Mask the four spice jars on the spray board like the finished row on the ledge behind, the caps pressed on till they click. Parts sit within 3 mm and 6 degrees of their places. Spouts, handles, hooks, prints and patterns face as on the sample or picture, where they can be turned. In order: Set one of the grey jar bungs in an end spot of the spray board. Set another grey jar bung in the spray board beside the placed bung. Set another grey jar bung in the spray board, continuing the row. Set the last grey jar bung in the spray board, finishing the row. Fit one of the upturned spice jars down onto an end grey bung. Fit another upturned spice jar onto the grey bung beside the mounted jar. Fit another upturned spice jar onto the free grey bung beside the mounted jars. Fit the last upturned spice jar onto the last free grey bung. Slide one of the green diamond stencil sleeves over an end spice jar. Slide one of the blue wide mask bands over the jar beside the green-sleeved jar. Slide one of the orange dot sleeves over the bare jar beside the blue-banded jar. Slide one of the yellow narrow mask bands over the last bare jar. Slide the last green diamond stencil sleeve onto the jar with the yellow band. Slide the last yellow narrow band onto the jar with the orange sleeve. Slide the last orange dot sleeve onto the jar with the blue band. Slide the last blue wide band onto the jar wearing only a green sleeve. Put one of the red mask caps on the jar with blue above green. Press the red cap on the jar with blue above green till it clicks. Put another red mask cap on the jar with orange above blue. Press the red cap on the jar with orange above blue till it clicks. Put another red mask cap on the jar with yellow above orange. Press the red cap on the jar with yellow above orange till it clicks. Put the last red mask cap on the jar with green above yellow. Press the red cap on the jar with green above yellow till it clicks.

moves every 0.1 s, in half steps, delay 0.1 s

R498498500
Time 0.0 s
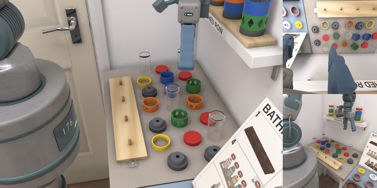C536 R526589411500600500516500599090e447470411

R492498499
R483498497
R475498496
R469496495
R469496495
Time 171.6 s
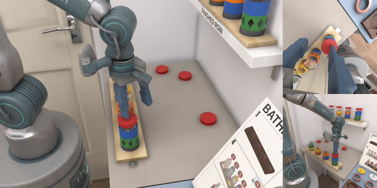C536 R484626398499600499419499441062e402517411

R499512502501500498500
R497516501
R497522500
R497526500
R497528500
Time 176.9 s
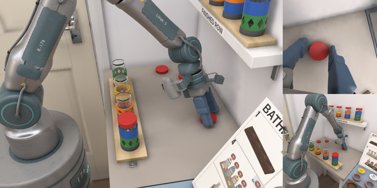C536 R548656418531590471454487412056e459534422

hold
hold
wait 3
R499486498
R494470499
R474450500500502500500
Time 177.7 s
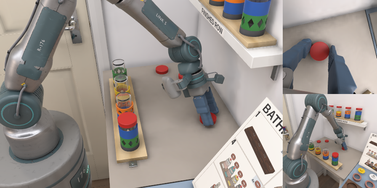C536 R548656418531590471454487412053e459533422

R450436498500504500500
R426434497500508500500
R408442497500510500500
R399450497500510500500
R397454499501512502500
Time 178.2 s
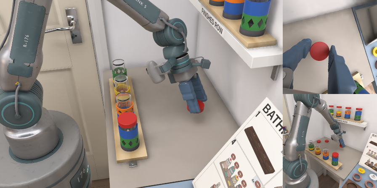C536 R534641418530590469450488414053e441524419

R395456498500512503500
R394458499500512503500
R394458499500512503500
R395458500500512503500
R394462500501512501500
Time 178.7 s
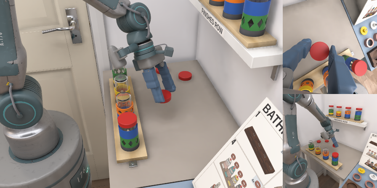C536 R506629418527590467442488420053e415518414

R395466498501512501500
R408474498500512503500
R425482498499510502500
R448494500499506502500
R466502501
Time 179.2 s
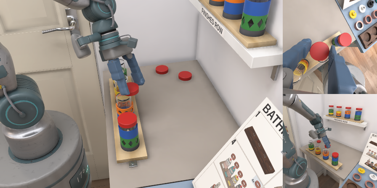C536 R482622418524590464434488426053e392518403

R484506500500502503500
R494504501
hold
hold
R500498500
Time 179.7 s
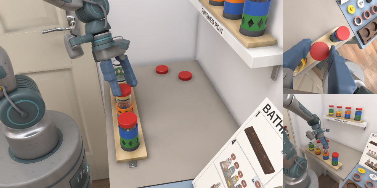C536 R477623418522591464433487427053e390519402

hold
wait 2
R498506499
R498514499
R498518499
R497518500
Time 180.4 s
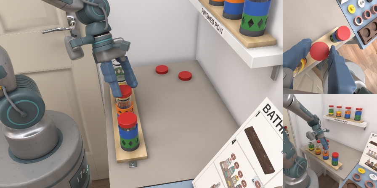C536 R478624418523590464433487427053e391519403

R497516500
R499514502
R500512500
R498508499
hold
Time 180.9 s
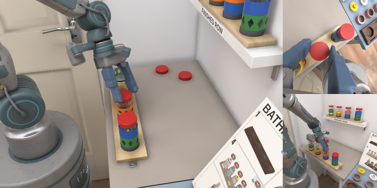C536 R478629418523590464433487427053e394518404

hold
hold
R498502499500500500510
R497500498500500500508
hold
hold
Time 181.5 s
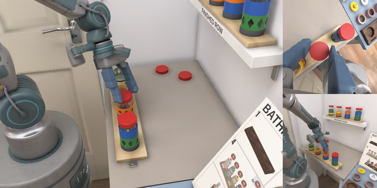C536 R478629418523591464433488427061e393518404

hold
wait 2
R496496499
R497492498
R497482498
R499472502503500502500
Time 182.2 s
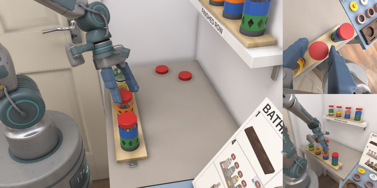C536 R477629417523591464433488427061e393518404

R501466508513498510500
R507466518523498515500
R508476522530498521500
R508492525532498521500
R508508525532498521500
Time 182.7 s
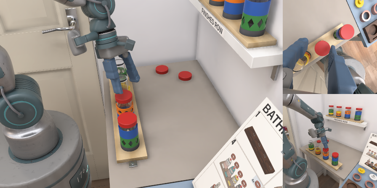C536 R478621420514597479435492424061e390519404

R507518522530498518500
R505524515520500511500
R501524507510500504500
R498518504
R498514501
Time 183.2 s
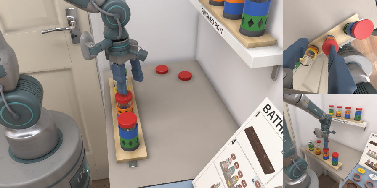C536 R481626425501600500437500422061e398518409

R497516500500500500500
R497522500
R496526498
R499528498
R499528498
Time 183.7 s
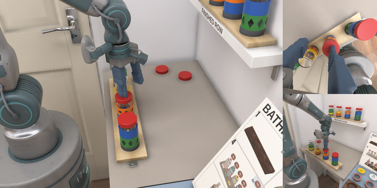C536 R481628426501600500437501422061e400517409

hold
hold
R497510500
R497494500
R501484502
R506476508499500498500
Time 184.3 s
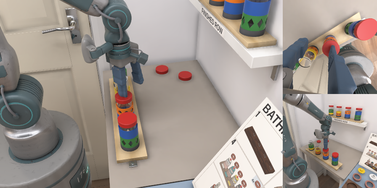C536 R481628426500600500437500422061e399518409

R524482527495496497500
R544490547492494494500
R558504563488492492500
R566512572486492491500
R569518575488490490500
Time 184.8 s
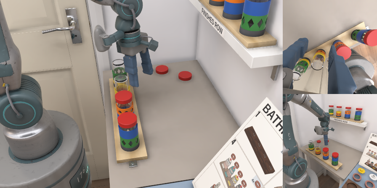C536 R491626437505600493441497420061e408517411

R570520574489490489500
R570522574489490489500
R569524575489492488500
R570528574489492488500
R569528572490490487500
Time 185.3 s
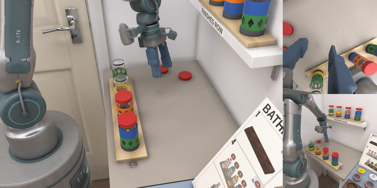C536 R510632457514597481447492416061e429521424

R569528573490490487500
R568528571491492487500
R568532568492492488500
R564534564492492488500
R552534553494494490500
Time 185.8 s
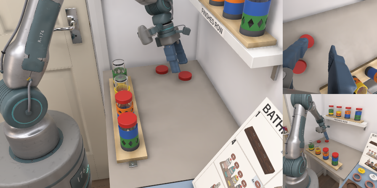C536 R529641476525593474452489413061e446531442

R539530541495496491500
R525524524498496494500
R512518511
R504508502500498497500
R499502498
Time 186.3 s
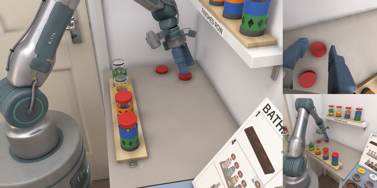C536 R537649485531591471454488412061e454540451

hold
R499498498500500500500
hold
hold
hold
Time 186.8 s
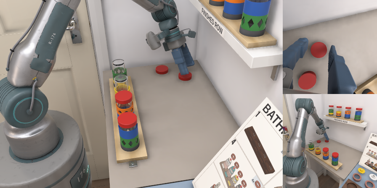C536 R537649485531590471455487412061e455540452

R498506497
R498514497
R499522498
R498522501
R498520501
R498514501
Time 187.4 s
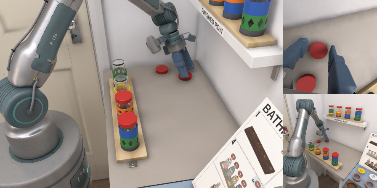C536 R537654485531590471455487412061e456542453

R500506500
R499500498500500500481
R499498498
R498498501
hold
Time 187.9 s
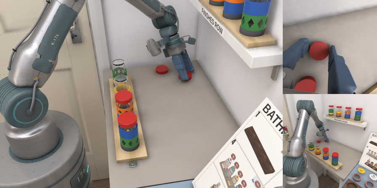C536 R537656485531590471455487412054e457543454

hold
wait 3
R499486498
R496472495
R483454488
R466442479
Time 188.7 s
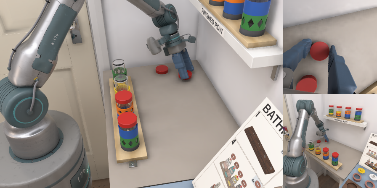C536 R538655485531590471455487412053e456542453

R445438465
R429444454
R423450448
R420456448
R418458447
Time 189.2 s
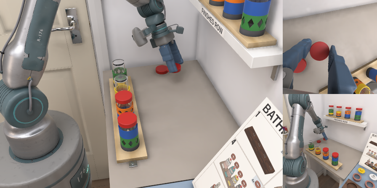C536 R523640476532590472455488412053e442530442

R416460445
R416460445
R416462445
R416462445
R415464444
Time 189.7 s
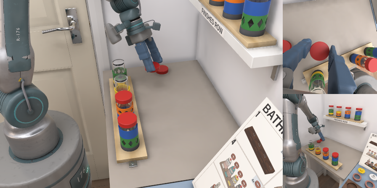C536 R504630463532590471455488412053e422520426

R418466444
R422470446
R432478456
R446488465
R463498478
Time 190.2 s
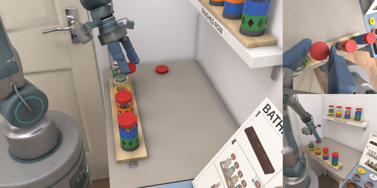C536 R481622448532590472455488412053e403517408

R478504487
R490504493
R496502498
R499500498
hold
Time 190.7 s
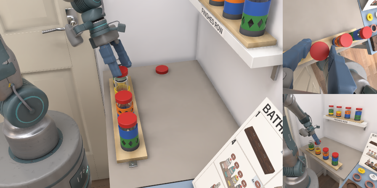C536 R475623445531591471455487412053e399518404

hold
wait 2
R498506501504500502500
R498514501507500505500
R499520498505500506500
R497520500504500505500
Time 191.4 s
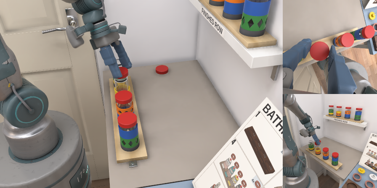C536 R476624445529592473455488412053e399518404

R497518500
R497516500
R499512498
R499506498
R497502500
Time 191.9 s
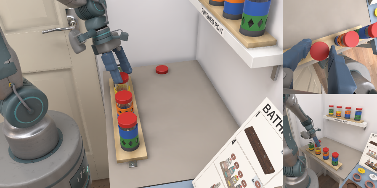C536 R476629445527593474455489411053e401517406

hold
hold
R499502498500500500510
R498502497500500500508
R498500497
hold
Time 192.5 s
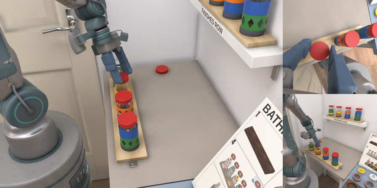C536 R475630445528593475455489411058e401517406

hold
hold
R496496498
R498492497
R498484497
R497474500502500503500
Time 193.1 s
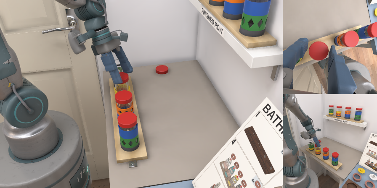C536 R475629444528593474455489411061e401517406

R499464508508500511500
R502462519516498518500
R502474526521498524500
R503490528523498525500
R503508528525498524500
